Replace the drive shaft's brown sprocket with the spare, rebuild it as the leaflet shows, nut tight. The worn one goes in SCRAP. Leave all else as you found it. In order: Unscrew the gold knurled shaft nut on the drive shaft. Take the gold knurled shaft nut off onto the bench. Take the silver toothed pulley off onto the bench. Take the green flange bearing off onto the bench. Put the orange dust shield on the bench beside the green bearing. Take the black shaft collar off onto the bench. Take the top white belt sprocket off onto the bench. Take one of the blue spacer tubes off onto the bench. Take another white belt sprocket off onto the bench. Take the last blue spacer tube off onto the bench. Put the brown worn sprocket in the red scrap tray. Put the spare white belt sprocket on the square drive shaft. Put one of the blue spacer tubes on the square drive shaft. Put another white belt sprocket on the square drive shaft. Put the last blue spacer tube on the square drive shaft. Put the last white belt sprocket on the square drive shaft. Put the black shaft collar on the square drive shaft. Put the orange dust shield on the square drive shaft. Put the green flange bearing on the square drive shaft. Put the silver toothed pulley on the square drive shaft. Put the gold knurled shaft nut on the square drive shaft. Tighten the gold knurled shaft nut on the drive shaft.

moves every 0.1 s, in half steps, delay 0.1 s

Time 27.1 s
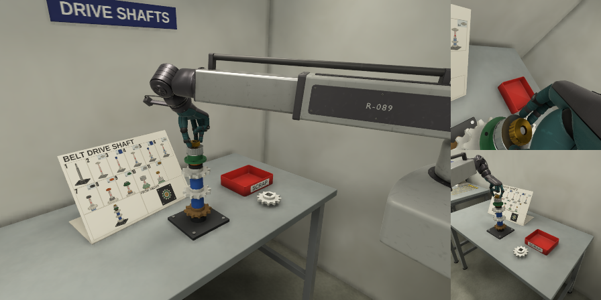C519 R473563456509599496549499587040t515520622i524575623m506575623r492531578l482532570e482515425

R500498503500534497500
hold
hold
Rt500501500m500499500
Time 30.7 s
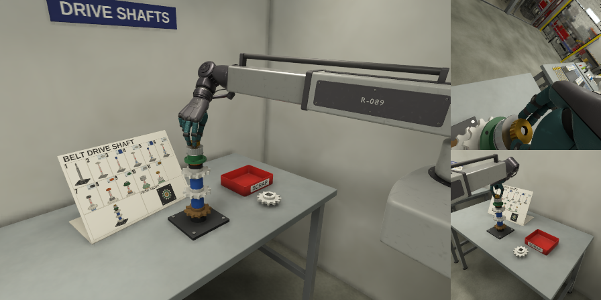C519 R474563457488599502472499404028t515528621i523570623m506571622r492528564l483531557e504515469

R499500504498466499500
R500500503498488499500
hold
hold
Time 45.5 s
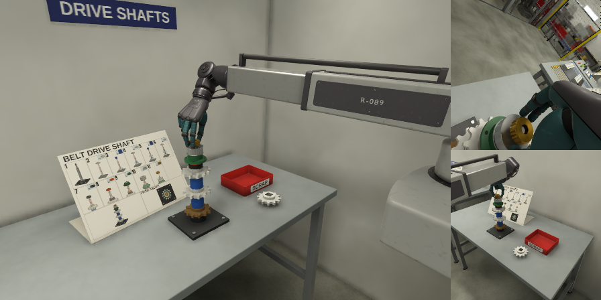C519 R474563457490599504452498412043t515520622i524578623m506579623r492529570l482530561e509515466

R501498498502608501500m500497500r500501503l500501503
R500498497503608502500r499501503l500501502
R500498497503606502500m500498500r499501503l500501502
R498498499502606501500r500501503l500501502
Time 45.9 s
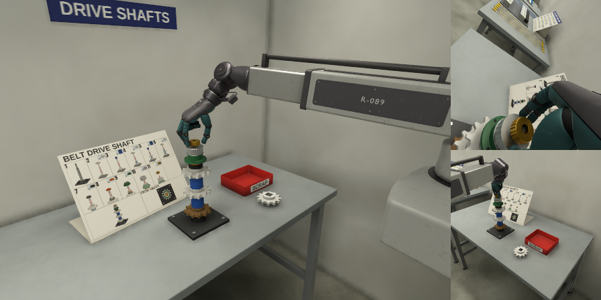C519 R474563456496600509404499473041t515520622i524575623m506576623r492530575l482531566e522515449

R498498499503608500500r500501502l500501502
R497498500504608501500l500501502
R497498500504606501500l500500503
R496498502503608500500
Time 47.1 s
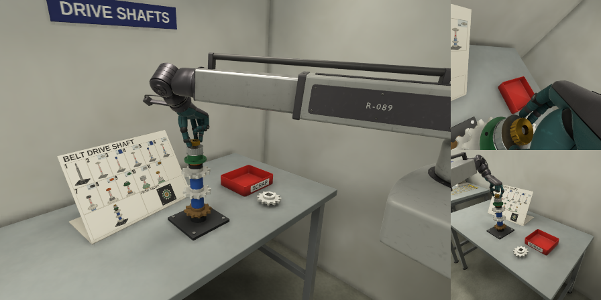C519 R473563456509599495556499583040t515520622i524575623m506575623r491531578l482532570e478515427

R500498503500534497500
hold
hold
Rt500502500m500499500
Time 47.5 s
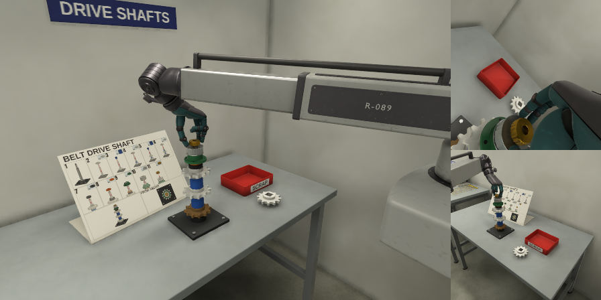C519 R472563456509599493572499570040t515520622i524575623m506575623r491531578l482532570e474515430

Rt500505500i500496500m500496500
hold
Rt500505500i500496500m500496500
Rt500505500i500501500m500501500
R502500501m500501500
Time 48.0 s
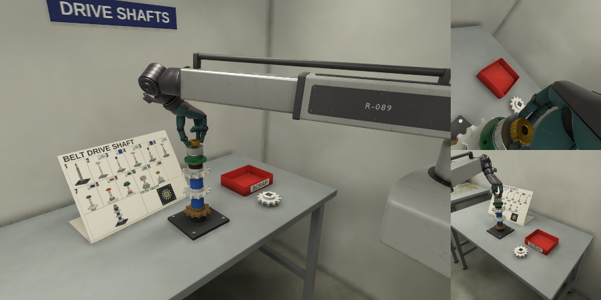C519 R473563456509599493572499570033t515524622i524572623m506572623r491531578l482532570e474515430

Rt501504499i500498500m500497500
Rt501512496i499493499m500492498r500499496l501500498
Rt502520493i499489499m499488497l502499496
Rt502521492i499489498m499488496r500499496
R500500503500496500500t502522492i499489498r500499496l502500496
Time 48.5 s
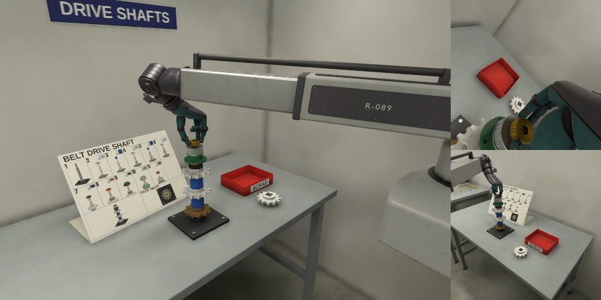C519 R473563456509599493571499570029t515527622i524571623m506571623r491531576l482531567e475515430

R502498501500478500500i498489498m500488496r500499496l502499496
R503498500500456500500r500499496l501499496
R503500500499428502500r500499496l501499496
R503500500499406502500
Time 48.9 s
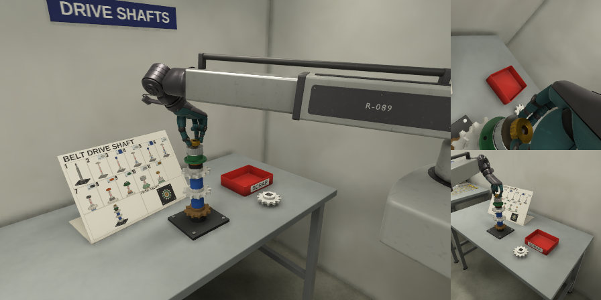C519 R473563456511599495554499584028t516528622i523571623m506570623r492529572l483530562e478515427

R504498498500394500500i499489498r500499496l501500497
R506500499500392500500
R504500501499392502500t500522492r500499496
R504500501499392502500r500500496l500501499
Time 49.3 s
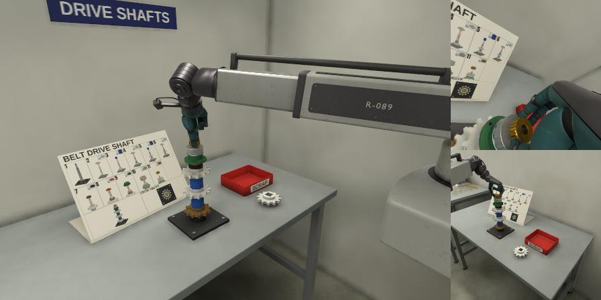C519 R473563456512599503480499598028t517528622i524571623m506570623r492528568l484530559e497515420

R506500502499392502500
R506500502498394503500
R506500502498394503500t499521493r500500497l500500499
R505500503498392503500
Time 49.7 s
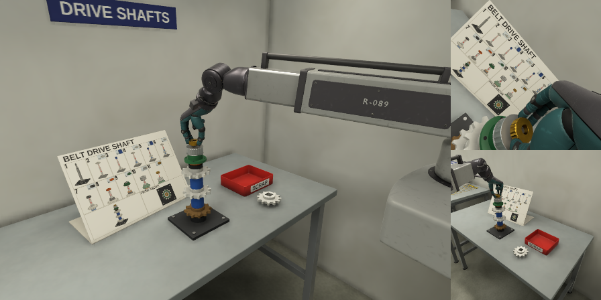C519 R474563456506599510417500555028t516528622i524571623m506571623r492529566l483531557e516515426

R505500503498392503500
R505500506496392502500
R504500505497392500500
R503500507497392500500
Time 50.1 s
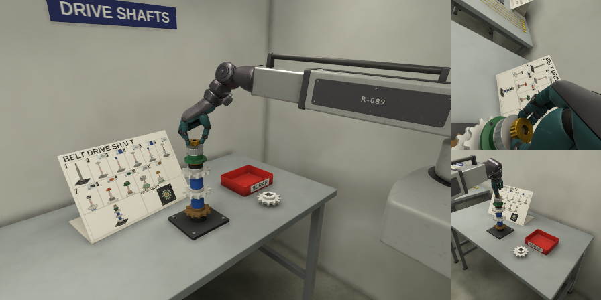C519 R474563456497599511402499479028t515528622i524571623m506571623r492528564l483531556e523515444

R503500507497392500500
R501500506497392500500
R501500506496392499500
R500500507496396499500
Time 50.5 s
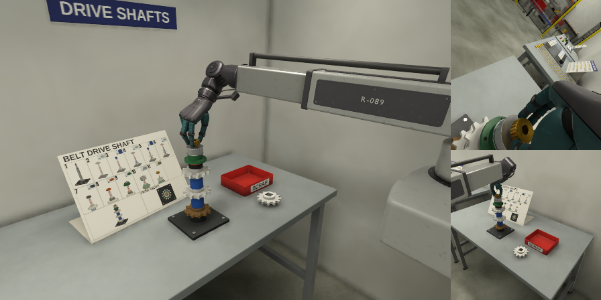C519 R474563456489599506446499416028t515528622i524570623m506571623r492528564l483531556e513515462

R499500504497414498500
R499498504498438499500
R500500503498466499500
hold
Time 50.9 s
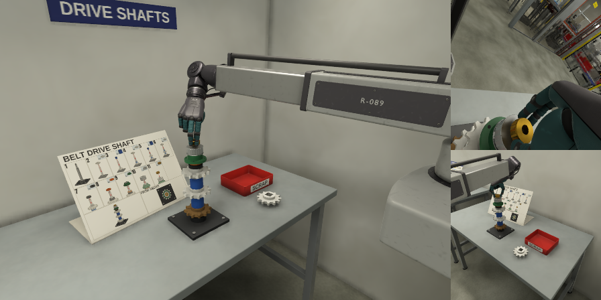C519 R474562457488599498498498400028t515528622i524571623m506571623r492528564l483531556e498515471

hold
Rt500516495i499492499m500491498
Rt500506498i500497499m500497499
Rt500499500i500501500m500501500r500500501
R502500501500502500500r500500501
Rt500499500i500501500m500501500r500500499
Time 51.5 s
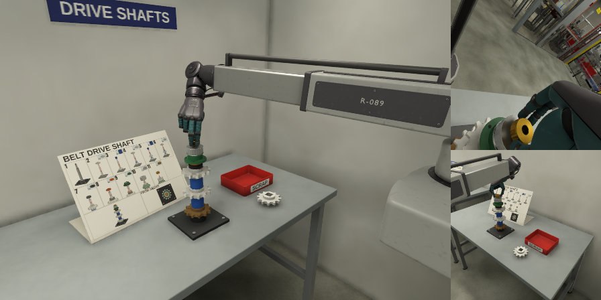C519 R474563457489599498500498400031t515526622i524572623m506572623r492528565l483531556e496515472

R500500503500504500500i500501500m500501500r500500499
R502500501500520500500t500498500i500503500m500503500
R502500501500542500500t500496500i500504500m500504500
R503498500500570500500t500497500m500503500
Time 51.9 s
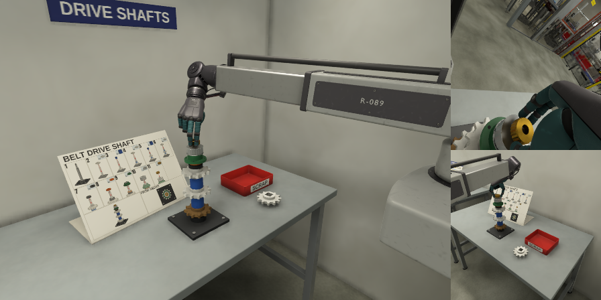C519 R474563457489599499489498401035t515524622i524574623m506574623r492528565l483531556e498515471

R504498498500594500500t500496500i500501500m500501500r500500503l500500503
R502498497502606501500i500499500m500499500l500500508
R501498498502608501500r499502509l500500507
R501498498502606501500m501499500l499501509
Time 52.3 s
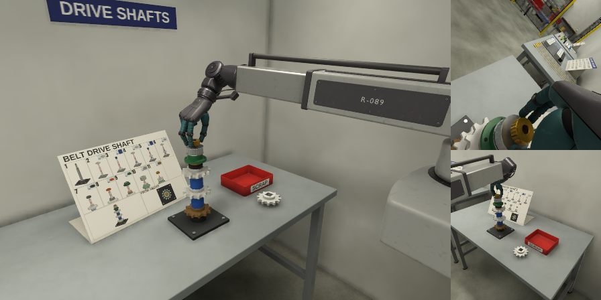C519 R474563456492600506429499430040t514520622i524575623m506576623r492528568l483530561e513515463

R501498498502606501500r499501505
R500498497503608502500r500501503l500501505
R498498499504608501500r500501503
R497498500504608501500l500501502
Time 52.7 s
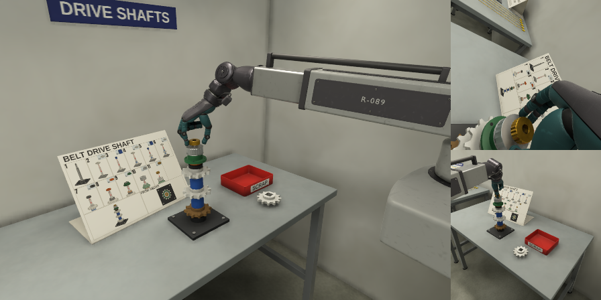C519 R474563456500600510400499501040t514520622i524575623m507575623r492530576l482531568e523515444

R497498500504608501500l500501502
R497498500504608501500l500501502
R496498502503606500500
R495498504503606500500
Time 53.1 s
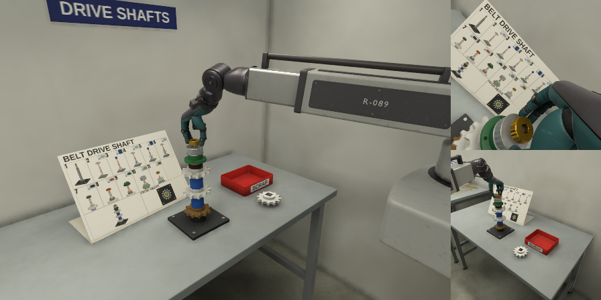C519 R474563456507599507431500572040t514520622i524575623m507575623r491531578l482532570e517515426

R495498504504608498500
R497498505504608498500
R497498505502608497500
R498498506501608498500
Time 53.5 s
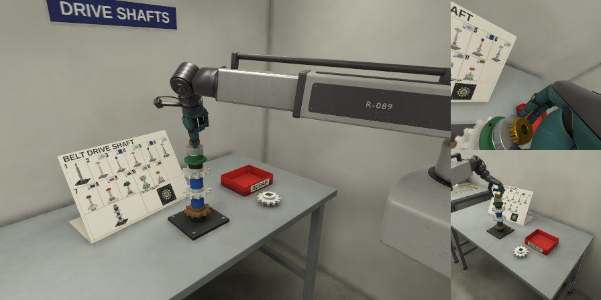C519 R473563456510599500502499600040t514520622i524575623m507575623r491531578l482532570e498515420

R498498503500604497500
R499498504501586496500
R499498504501562496500
R500500503500534497500
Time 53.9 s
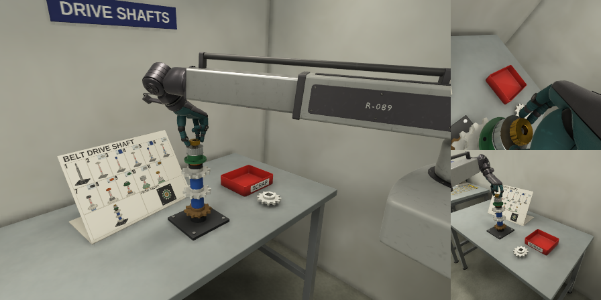C519 R473563456509599494565499576040t514520622i524575623m507575623r491531578l482532570e478515427

hold
hold
hold
Rt501504500i499497500m500496500
Rt501505500i500495500m500495500
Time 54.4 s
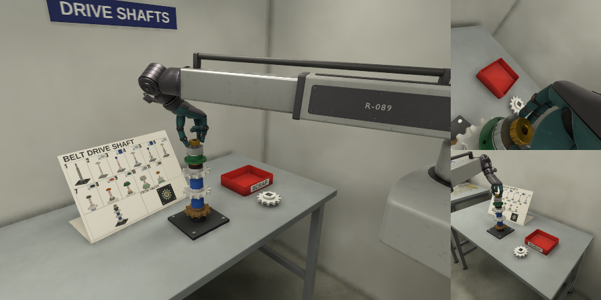C519 R473563456509599493572498570040t514520622i524575623m507575623r491531578l482532570e474515430

Ri500495500m500495500
Rt500504500i500495500m500499500
Rt500504500i499500500
Rt500501500i500499500m500498500
Rt501508497i499495499m499493498r500500498l501500499
Rt501516494i499489498m499488496r500499496l501499496
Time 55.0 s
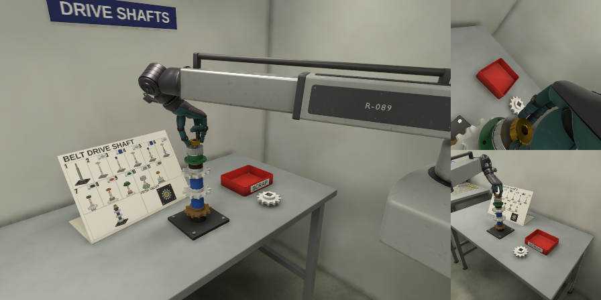C519 R473563456510599493572498570031t515526622i524571623m507572623r491531578l482532570e474515430

Rt502521492i498487497m499486495l502499496
Rr500499496l502499496
R502498501500488500500r500499496l502500496
R500498500499468502500i499488498r500499496l501499496
R501498498499442502500t501520493r500499496l501499496
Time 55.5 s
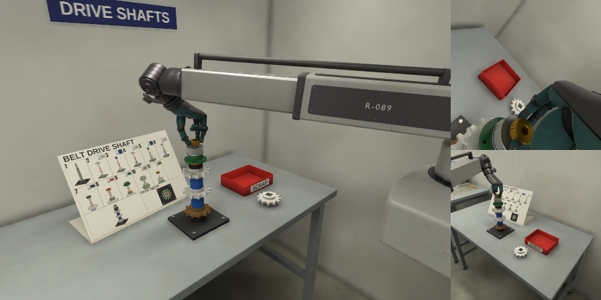C519 R473563456510599493567498574028t516527621i523569623m506570623r492530573l484531564e475515429

R501498498499414502500r500499496l500499496
R502498497500398500500
R504498498500394500500m500488496r500499496
R504498498499392502500t500520493r500499496l500501499
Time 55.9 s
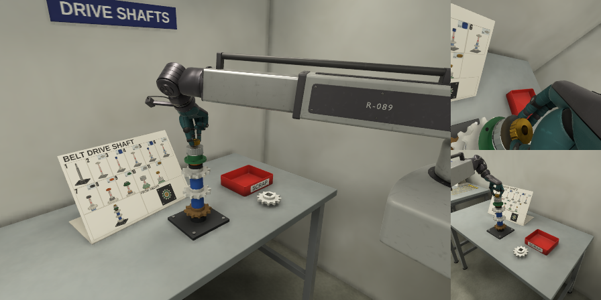C519 R473563456512599500510499600028t516527621i524569623m506570623r492529569l483530559e489515421

R506498499499392502500
R506500499498392503500
R506500499498392503500r500500497l500501499
R507500500498394503500
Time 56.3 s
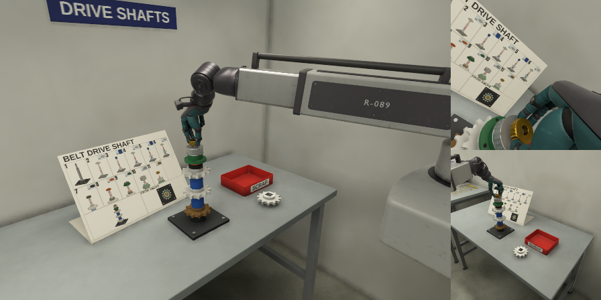C519 R473563456509599508436500577028t516527621i524569623m506570623r492528566l483531558e510515422

R508500503499394502500
R508500503499392502500
R507500505496392502500
R507500505496392502500r500501498
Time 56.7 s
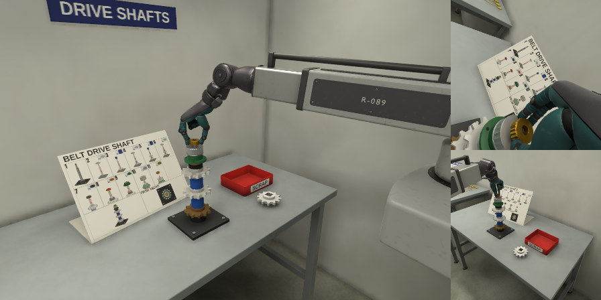C519 R474562456500599512400499509028t515527621i524570623m506571623r492528565l483531556e522515436

R505498506497392500500
R503498507497392500500
R503500507496392499500
R503498507496392499500
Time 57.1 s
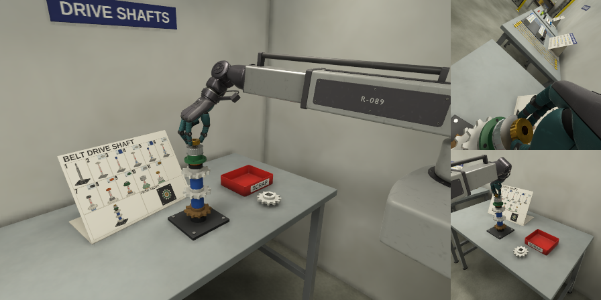C519 R474562456491599508424499435028t515527621i524569623m506570623r492529564l483531556e519515456

R501498508497392498500
R500498507498404499500
R501498506498426499500
R501498506498454499500
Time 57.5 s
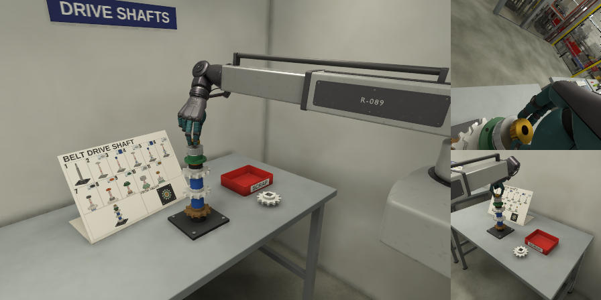C519 R474562457488599500486498401028t515527621i524569623m506570623r492529564l483532556e502515470

R499498504498478499500
hold
hold
Rt500515495i499491498m500490497
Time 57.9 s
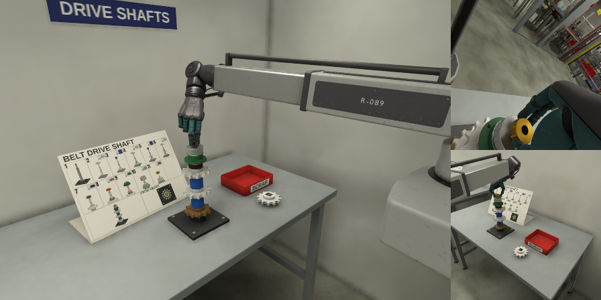C519 R474562457488599498501498400028t515527621i524569623m506571623r492529564l483532556e496515472

Rt500505499i500497500m500497499r500500499
R502498504501502498500t500499500i500501500m500501500r500500501
Rr499500500
R500500503500502500500t500499500r500500499
R502500501499506502500t500499500i500501500m500501500r500500499
R502500501500520500500t500497500i500503500m500503500r500500501
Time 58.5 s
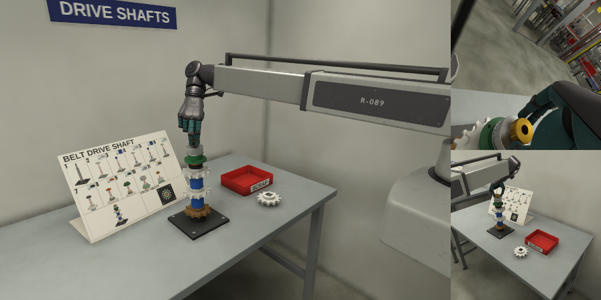C519 R474562457489599498500498400032t515525622i524572623m506573623r492529564l483532556e496514472

R502500501500542500500t500495500i500505500m500504500r500500501
R503498500500570500500t500496500l500500501
R504498498500594500500i499501500m500500499r500501506l500499505
R502498497500606500500m500499500l500500509
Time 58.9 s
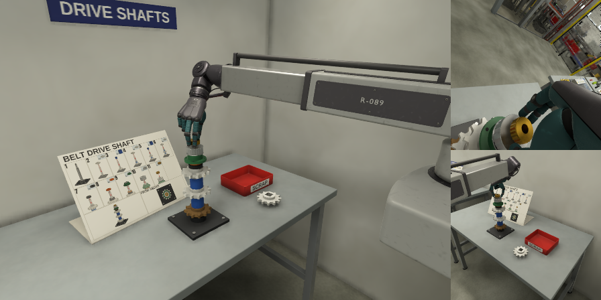C519 R474562457489599502470498405040t515521622i524576623m506576623r492529565l483531557e504515469

R502498497502608501500l500499508
R501498498502608501500r499501503l500501507
R501498498502608501500r499501503
R500500497503606502500r499501503l500502504
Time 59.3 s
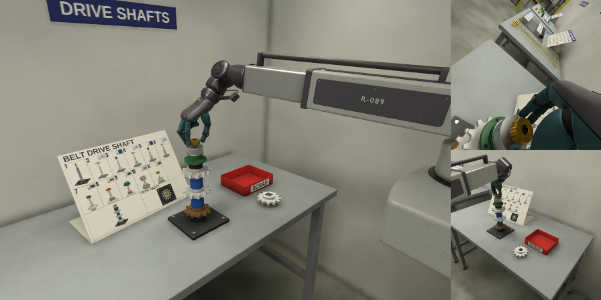C519 R474562456495600508411499454040t515521622i523575623m506575623r492530572l482531565e520515454

R498500499503606502500r500501503l500501502
R498498499503608502500r500501503l500501502
R497498500503608500500l500501502
R497498500503606500500
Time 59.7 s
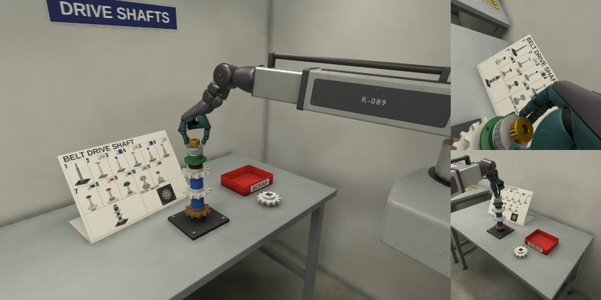C519 R474562456503600509408499540040t515521622i523575623m506575623r492531577l482532569e520515430

R496498502503608500500
R496498502504608498500
R495500504504608498500
R497500505504608498500
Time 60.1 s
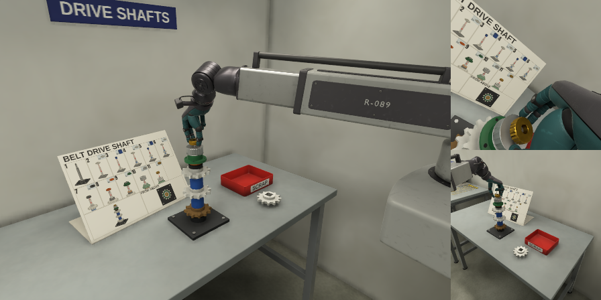C519 R473562456509599504454500589040t515521622i523575623m506575623r492532578l482533570e508515422

R497498505502608497500
R498498506501608498500
R499498504500604497500
R499498504501586496500
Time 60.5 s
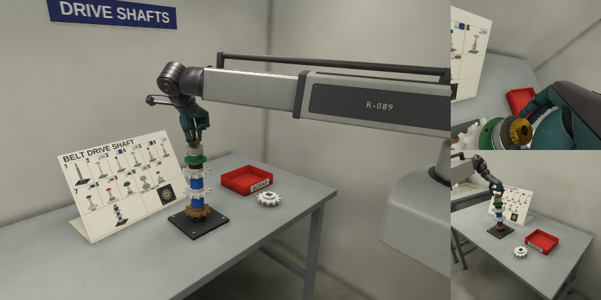C519 R473562456510599497531499595040t515521622i523575623m506575623r492532578l482533570e487514423

R498498503501562496500
R500500503500532497500
R502500501498512499500
hold
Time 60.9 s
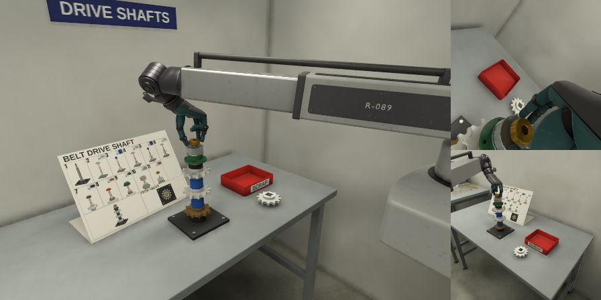C519 R472562456509599493571498571040t515521622i523575623m506575623r492532578l482533570e475514430

hold
Rt500501501i500495500m500497500l501500501
Rt500504501i500492500m500494500
Ri500492500
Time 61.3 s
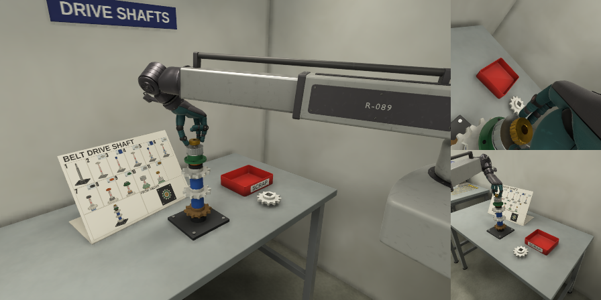C519 R473562456509599493572499570038t515521622i523573623m506574623r492532578l482533570e474514430

Rt500505500i500497500m500494500l500500501
Rt500505499i500498499m500500499
Rt500501499i500496499m500498499
Rt500509498i499488499m500494498r500499498l501500499
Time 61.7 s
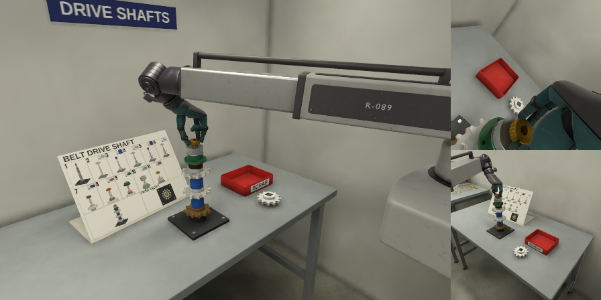C519 R473562456509599493572499570031t515525622i524571623m506571623r492532578l482532570e474514430

Rt501516495i498484498m500488497r500499496l501499496
R500500503500496500500t502523492i498481496m500486495l502499496
R500500500500478500500r500499496l502499496
R501500498499454502500i498484496m500488496r500499496l502500496
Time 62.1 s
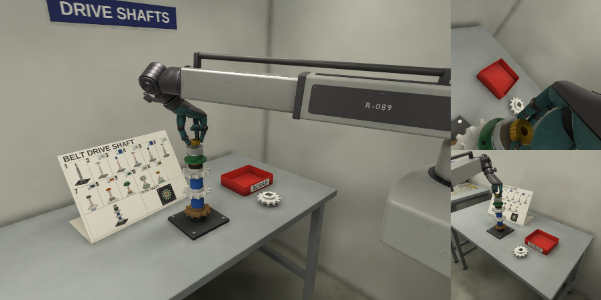C519 R473562456510599493570498572028t515526622i525568624m506569623r492531575l483531567e475515430

R501500498499424502500t503522492r500499496l501499496
R501500498500400500500r500499496l501499496
R502500497500388500500r500499496l500499496
R502500497499386502500
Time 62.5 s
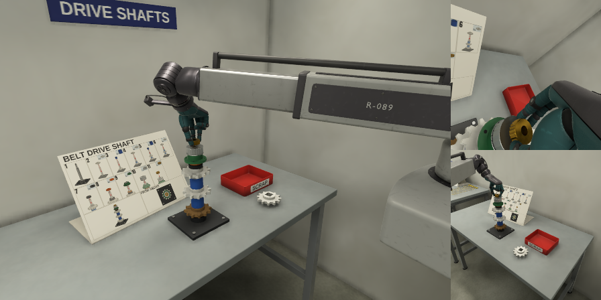C519 R473562456512599499518499598027t516526622i525568623m506569623r492529571l484530562e487515422

R504500498499386502500r500499496l500500498
R506500499499386502500r500499496l501501498
R506500499499386502500
R507500500498386503500i497483496r500500496l500501498
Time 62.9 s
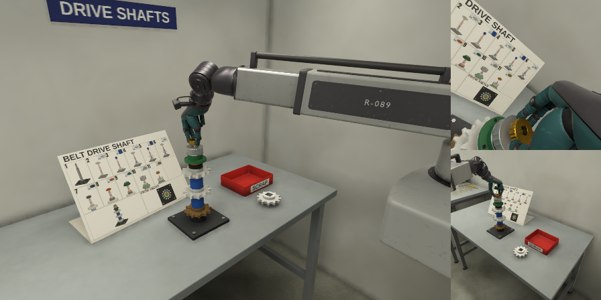C519 R473562456509599507439500579027t516526622i525569623m506569623r492528567l484531558e509515422

R507500500498386503500
R508500503498386503500
R507500505498386503500
R507500505496392502500
